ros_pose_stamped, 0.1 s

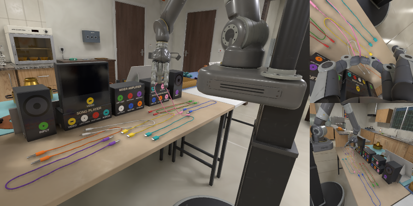R 423 -65 244, -7 18 -98, -49 85 19, 0, tips 0 -14 158, 30 95 176, 0 4 161, -30 99 175. Base. Camera -7 718 437, 47 -82 -32, -86 -51 4
pose: {position: {x: 0.4232, y: -0.0652, z: 0.2440}, orientation: {x: 0.255, y: -0.962, z: -0.096, w: 0.009}}
gripper: {position: 0.0000}
thumb: {thumb_x: 0.0000, thumb_y: -0.0143, thumb_z: 0.1577}
index: {index_x: 0.0303, index_y: 0.0949, index_z: 0.1765}
middle: {middle_x: 0.0000, middle_y: 0.0039, middle_z: 0.1609}
ring: {ring_x: -0.0303, ring_y: 0.0994, ring_z: 0.1749}
base: {forward: 0.0000, left: 0.0000, turn_left: 0.000}

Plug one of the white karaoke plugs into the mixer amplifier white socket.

pose: {position: {x: 0.4266, y: -0.0633, z: 0.2790}, orientation: {x: 0.254, y: -0.962, z: -0.095, w: 0.018}}
thumb: {thumb_x: 0.0000, thumb_y: 0.0071, thumb_z: 0.1424}
index: {index_x: 0.0303, index_y: 0.0946, index_z: 0.1767}
middle: {middle_x: 0.0000, middle_y: -0.0294, middle_z: 0.1316}
ring: {ring_x: -0.0303, ring_y: 0.0993, ring_z: 0.1750}
